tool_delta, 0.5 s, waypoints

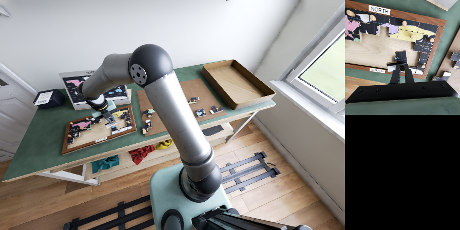R -345 547 366, 0 100 0, 81 0 59, 11. Base. Camera 630, 0 80 59, 100 0 0

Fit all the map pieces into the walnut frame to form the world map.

R481447524500500532489 B500500500
